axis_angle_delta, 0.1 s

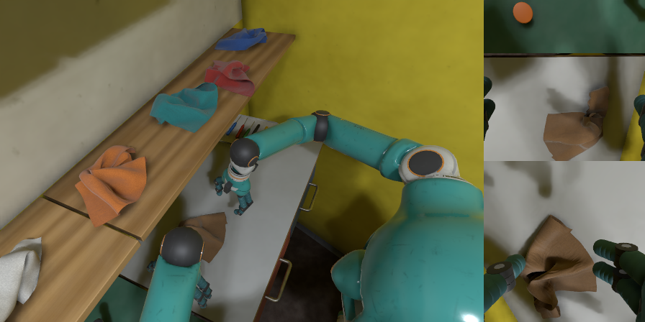R 519 -142 948, 27 1 -96, -93 25 -25, 63, tips 0 -46 146, 12 35 147, -12 35 147. L 510 143 991, 30 0 -95, 95 0 30, 126, tips 0 75 145, 12 -74 147, -12 -74 147. Base. Camera 218 302 1659, 34 -61 -71, -91 -42 -7

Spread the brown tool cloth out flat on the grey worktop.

right position: 0.3 1.7 -1.1; rotation: 0.30 0.04 -0.95 3.7; gripper: 4.4; thumb: 0.0 0.9 0.0; index: 0.0 -1.2 0.0; middle: 0.0 -1.2 0.0
left position: 0.0 0.0 0.0; rotation: 0.34 -0.17 -0.92 0.1
base: 0.0 0.0 0.0
